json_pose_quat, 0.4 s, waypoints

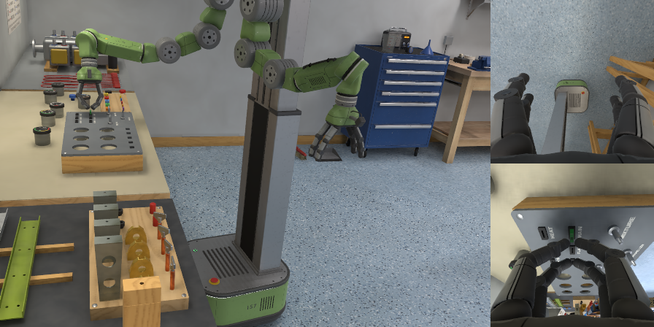R 596 -162 105, 5 34 -94, -99 13 -1, 6, tips 18 -11 144, 18 12 145, -18 8 145, -18 -8 145. L 4 633 169, 0 0 -100, 100 -3 0, 126, tips 18 74 147, 18 -74 147, -18 -74 147, -18 74 147. Base. Camera 844 1714 647, -42 -83 -37, -91 41 9
{"right": {"position": [0.596, -0.162, 0.105], "rotation": [0.133, -0.649, 0.740, 0.113], "gripper": 0.006, "thumb": [0.018, -0.011, 0.144], "index": [0.018, 0.012, 0.145], "middle": [-0.018, 0.008, 0.145], "ring": [-0.018, -0.008, 0.145]}, "left": {"position": [0.004, 0.633, 0.169], "rotation": [0.000, 0.716, 0.698, 0.001], "gripper": 0.126, "thumb": [0.018, 0.074, 0.147], "index": [0.018, -0.074, 0.147], "middle": [-0.018, -0.074, 0.147], "ring": [-0.018, 0.074, 0.147]}, "base": [0.000, 0.000, 0.000]}

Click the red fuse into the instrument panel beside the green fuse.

{"right": {"position": [0.512, -0.290, 0.119], "rotation": [0.133, -0.649, 0.740, 0.115], "gripper": 0.015, "thumb": [0.018, -0.016, 0.147], "index": [0.018, 0.015, 0.146], "middle": [-0.018, 0.015, 0.147], "ring": [-0.018, -0.015, 0.147]}, "left": {"position": [0.003, 0.633, 0.169]}}
